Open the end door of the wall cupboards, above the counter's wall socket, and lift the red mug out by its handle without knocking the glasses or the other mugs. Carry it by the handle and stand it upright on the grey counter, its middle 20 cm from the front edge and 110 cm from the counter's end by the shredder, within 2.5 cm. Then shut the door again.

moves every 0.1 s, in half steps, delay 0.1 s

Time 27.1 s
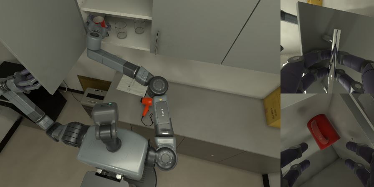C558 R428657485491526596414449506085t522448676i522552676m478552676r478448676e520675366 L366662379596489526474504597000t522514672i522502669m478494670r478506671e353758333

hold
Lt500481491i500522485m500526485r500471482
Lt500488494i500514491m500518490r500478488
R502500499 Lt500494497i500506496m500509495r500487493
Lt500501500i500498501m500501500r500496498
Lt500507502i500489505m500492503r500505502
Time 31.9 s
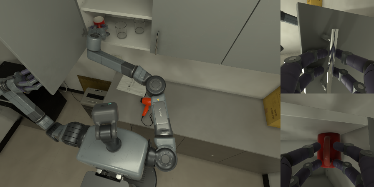C558 R426670488492536593400500491026t522477676i522523676m478522676r478478676e518672365 L366662379596489526474504597013t522523674i522491674m478484674r478514674e354757333

Rt500504500i500496500m500495500r500505500 Lt500475488i500534478m500534480r500466479
Lt500485493i500522487m500523487r500474485
Rt500504500i500496500m500495500r500505500 Lt500492496i500513493m500514493r500483491
Rt500504500i500495500m500495500r500505500 Lt500498499i500505498m500506498r500492496
Rt500504500m500495500r500505500 Lt500504501i500496502m500497501r500501500
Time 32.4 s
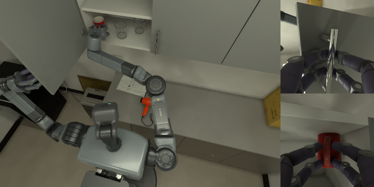C558 R427670488492536593400500491019t522481676i522519676m478518676r478482676e518672365 L366662379596490526474504597000t522514672i522501670m478493670r478506671e354757333

Rt500504500i500495500m500499500r500505500 Lt500509503i500489505m500490504r500508503
Rt500499500i500495500r500502500
Ri500495500r500500499 Lt500496499i500503498m500505498r500494497
Rt500505498i500494497m500490496r500508497 Lt500481492i500523486m500525487r500474486
Rt500512496i500486493m500482493r500517493 Lt500472487i500534477m500536478r500464478
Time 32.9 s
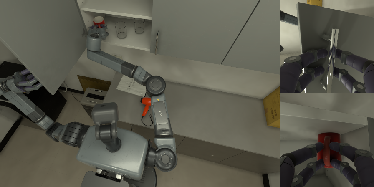C558 R426670487492536593400500491012t522483676i522514676m478517677r478485677e518672365 L366662379596489526474504597010t522522674i522493673m478486673r478512673e354757333

Rt500518493i500479489m500476489r500525488 Lt500481490i500526483m500527483r500471482
Rr500524489 Lt500489494i500517490m500518490r500479488
R501494498t500515494i500479490 Lt500495497i500509495m500510495r500488494
R501484496 Lt500502500i500501500m500501499r500497498
R500476492 Lt500508502i500491504m500492503r500506502
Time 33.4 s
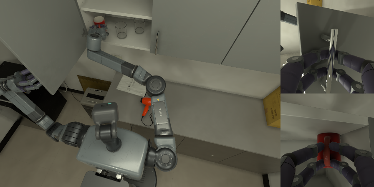C558 R427670488492536593400500491008t522486675i522513675m478515675r478487676e518672365 L366662379596490526474504597000t522514671i522501669m478493670r478507671e354757333

R501474481 Lt500509503i500489505m500490504r500509503
R502476466 Lt500504502i500492503m500495502r500504502
R503476449502502501500 Lt500488496i500513493m500515493r500484493
R502478437 Lt500474489i500531481m500533481r500467481
R495484428e528482496 Lt500475488i500534478m500533480r500466479
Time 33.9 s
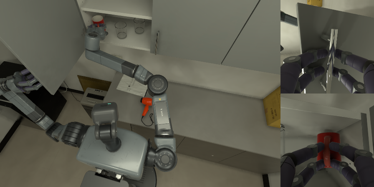C558 R427664481492536593400500492008t522486675i522513675m478515675r478487676e521669364 L365662379596489526474504597006t522519673i522494672m478488672r478510672e354757333

R487488422e521480494 Lt500482491i500525484m500526484r500472482
R481488418 Lt500489495i500517491m500518491r500480489
R478490415 Lt500495497i500508496m500509496r500489494
R479490417 Lt500501500i500500501m500501500r500497499
R479492418 Lt500508502i500491504m500492503r500506502
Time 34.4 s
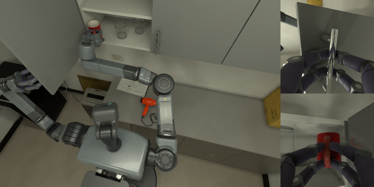C558 R423661460492536593400500492008t522486675i522513675m478515675r478487676e527665363 L366662379596490526475504597000t522514672i522501669m478493670r478507671e353758333

R480492420e496482495 Lt500509503i500488505m500489504r500509503
R482492428 Lt500504501i500492502m500494502r500504501
R486494441 Lt500488495i500514492m500515493r500484492
R490496461 Lt500474488i500531480m500533481r500467481
R495498483 Lt500475488i500534479m500534480r500467480
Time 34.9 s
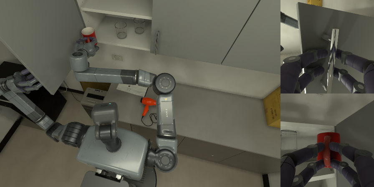C558 R418659440492536593400500492008t522486675i522513675m478515675r478487676e527662362 L366662379596489526474504597005t522519673i522494672m478488672r478510672e354757333

Lt500485493i500522487m500522488r500475486
Lt500492497i500513494m500513494r500484492
Lt500498499i500504498m500505498r500493497
Lt500504501i500496502m500496502r500501501
R501496498 Lt500509503i500489505m500489505r500508504
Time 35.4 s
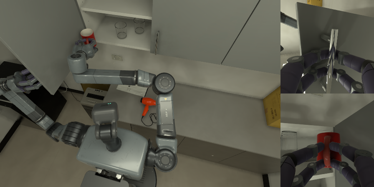C558 R417659438493536593400500492008t522486675i522513675m478515675r478487676e526662362 L366662379596490526474504597000t522515672i522501669m478493670r478507671e354757333

R503496497 Lm500490504r500508503
Lt500496499i500502498m500505498r500494497
Lt500481492i500523486m500526486r500474486
Lt500472487i500534477m500537478r500463477
Lt500481490i500526483m500527483r500471482
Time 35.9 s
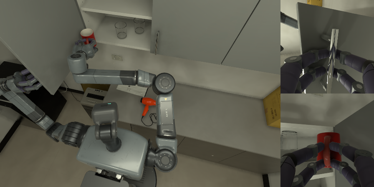C558 R418659438493536593400500492008t522486675i522513675m478515675r478487676e527662362 L366662379596490526474504597000t522515672i522499669m478492670r478507671e354757333

Lt500489495i500517491m500518490r500480489
Lt500495497i500509496m500510495r500489494
Lt500502501i500500501m500501500r500497499
Lt500508502i500491504m500492503r500506502
Lt500509503i500489505m500489504r500509504
Lt500505502i500493504m500493503r500506503
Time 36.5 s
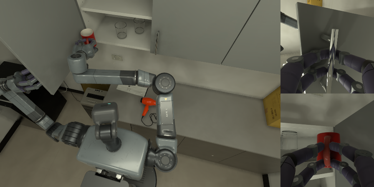C558 R418659438493536593400500492008t522486675i522513675m478515675r478487676e527662362 L366662379596490526474504597000t522517673i522499670m478491671r478508671e354757333

Lt500489496i500512493m500514493r500486493
Lt500475489i500530481m500532482r500468481
Lt500474487i500532478m500535479r500465478
Lt500484492i500522486m500523487r500474485
Lt500491496i500514492m500514493r500483491
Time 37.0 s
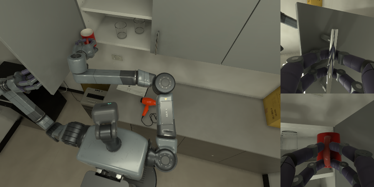C558 R418659438493536593400500492008t522486675i522513675m478515675r478487676e527662362 L366662380596490526474504597000t522514671i522501669m478494669r478506670e354757333

Lt500498499i500506498m500506498r500492497
Lt500504502i500497503m500497502r500501501
Lt500510503i500489505m500489504r500509503
Lm500490504r500508503
Lt500497499i500501499m500503499r500496498
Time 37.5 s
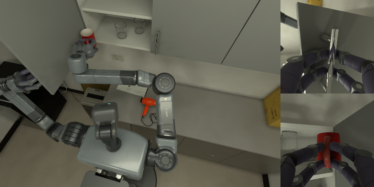C558 R418659438493536593400500492008t522486675i522513675m478515675r478487676e527662362 L366662379596490526474504597002t522519673i522497671m478490672r478509672e354757333

Lt500481492i500521487m500524488r500476487
Lt500472487i500534477m500537478r500463477
Lt500480490i500528482m500528483r500470482
Lt500488495i500518490m500519490r500479489
Lt500495497i500508496m500510495r500488494
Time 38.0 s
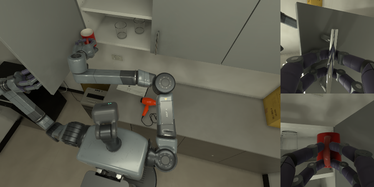C558 R418659438493536593400500492008t522486675i522513675m478515675r478487676e527662362 L366662380596490526474504597000t522513671i522501669m478493670r478506670e354757333

Lt500501500i500501500m500502499r500496499
Lt500507502i500493504m500493503r500505502
Lt500509503i500489505m500490504r500509503
R503500497 Lr500508503
R515510495t500515493i500480491 Lt500492497i500508495m500510495r500490495
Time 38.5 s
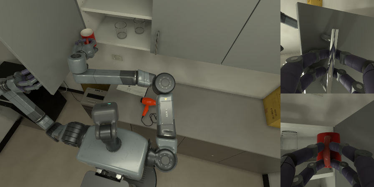C558 R418659438493536593400500492008t522486675i522513675m478515675r478487676e527662362 L366662379596490526474504597006t522520673i522495672m478488673r478510672e354757333

R534524494 Lt500478490i500527483m500529484r500471484
R554540492 Lt500473487i500534477m500536478r500464478
R572552489e571524501 Lt500483492i500524485m500524486r500472483
R585562485502502499500e586526495 Lt500490496i500515492m500515492r500481490
R595572482 Lt500497498i500507497m500507497r500489495
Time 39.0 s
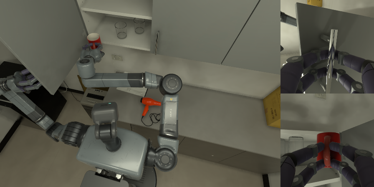C558 R428668437492536593400500492008t522486675i522513675m478515675r478487676e539666363 L366662380596490526475504597000t522514671i522501668m478494669r478507670e354757333

R597578481500502500500 Lt500503501i500498501m500498501r500498500
R598580485500504500500 Lt500509503i500490505m500490504r500507503
R598580485500506500500e590542473 Lt500509503i500489505m500489504r500508503
R597578483500508500500e584536466 Lt500501501i500497502m500499501r500499500
R597578483500510500500e579540463 Lt500484494i500518490m500520491r500480490
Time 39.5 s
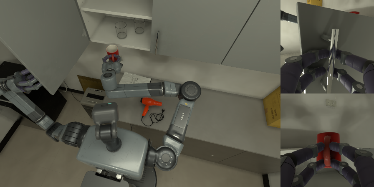C558 R455689432495535593400500494008t522486675i522513675m478515675r478487676e565678358 L366662379596490526474504597009t522522674i522493673m478486673r478512673e354757333

R597580483500510500500e575542458 Lt500472487i500533478m500536479r500464478
R595580484500512500500e568538456 Li500531479m500531481
R595580484500514500500e561536454 Lt500486494i500520488m500521488r500477487
R595578482502514499500 Lt500493497i500512494m500513494r500486493
R595578482502516499500 Lt500499499i500503499m500504498r500495497
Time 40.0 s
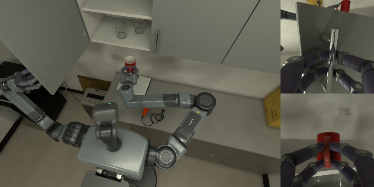C558 R482712428503536593400499504008t522486675i522513675m478515675r478487676e585689345 L366662379596490526475504597000t522514671i522501669m478493670r478506670e354757333

R593578482500518500500 Lt500506502i500494503m500495502r500504502
R593580482500518500500e542530452 Lt500509503i500489505m500490504r500509504
R593580484500520500500
R593578482500520500500 Lt500493497i500507496m500509496r500490495
R595580482499520498500 Lt500478490i500526484m500529484r500471483
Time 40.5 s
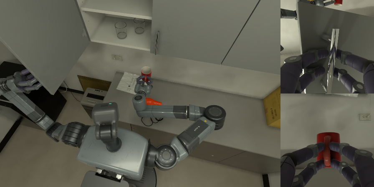C558 R508734423518536592402499520008t522486675i522513675m478515675r478487676e598699331 L366662379596490526474504597011t522522674i522493673m478485674r478513674e354757333

R595578482501520498500e525522453 Lt500473487i500534477m500536478r500464477
R595578482502522499500 Lt500483492i500524485m500525485r500473484
R594578480500522500500 Lt500490496i500516492m500516492r500481491
R594578478500520500500 Lt500497499i500507497m500508497r500490496
R596576479502520499500e518514455 Lt500503501i500499501m500499501r500499500
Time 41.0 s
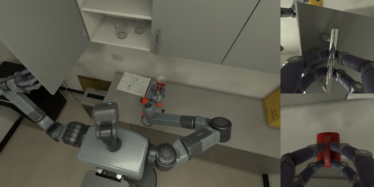C558 R535757418536536586408500538008t522486675i522513675m478515675r478487676e606706316 L366662379596490526475504597000t522514671i522501669m478493670r478506670e354757333

R596574479502520499500e513512460 Lt500509503i500490505m500490504r500508503
R596574477500520500500e511514461 Lt500509503i500489505m500490504r500508503
R597574477500518500500e511512459 Lt500501500i500497501m500499500r500499500
R597574477500518500500e510508464 Lt500484494i500518489m500521490r500479490
R597572475501516498500e507508469 Lt500473487i500533477m500536478r500464478
